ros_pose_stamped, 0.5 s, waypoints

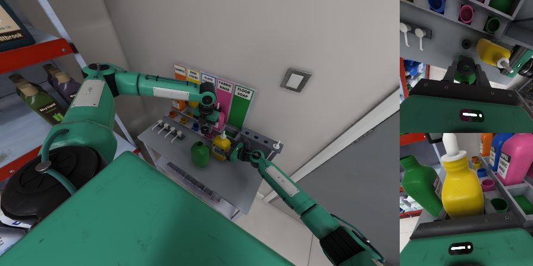R 558 194 88, 6 95 -30, 100 -6 0, 62. L 531 279 209, 0 0 -100, 10 -100 0, 44. Base. Camera 120 44 736, 54 35 -76, 55 -84 0
right_pose: {position: {x: 0.5583, y: 0.1940, z: 0.0884}, orientation: {x: -0.587, y: -0.555, z: -0.430, w: 0.404}}
right_gripper: {position: 0.0619}
left_pose: {position: {x: 0.5312, y: 0.2789, z: 0.2092}, orientation: {x: -0.999, y: -0.048, z: -0.001, w: 0.002}}
left_gripper: {position: 0.0436}
base: {forward: 0.0000, left: 0.0000, turn_left: 0.000}

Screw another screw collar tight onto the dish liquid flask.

right_pose: {position: {x: 0.5581, y: 0.1941, z: 0.0885}, orientation: {x: -0.589, y: -0.551, z: -0.429, w: 0.407}}
right_gripper: {position: 0.0567}
left_pose: {position: {x: 0.5553, y: 0.1980, z: 0.2650}, orientation: {x: -0.982, y: -0.191, z: -0.001, w: 0.001}}
left_gripper: {position: 0.0397}
